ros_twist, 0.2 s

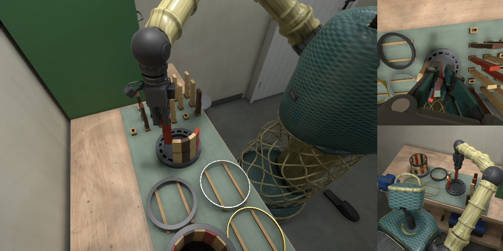R 740 156 222, 0 0 -100, -8 -100 0, 13. Base. Camera 691 562 653, -6 -65 -76, -100 8 1

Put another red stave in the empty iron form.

twist: {linear: {x: 0.042, y: 0.134, z: -0.059}, angular: {x: 0.03, y: 0.02, z: -1.26}}
gripper: {position: 0.007}
cmd_vel: {linear: {x: 0.000, y: 0.000}, angular: {z: 0.00}}
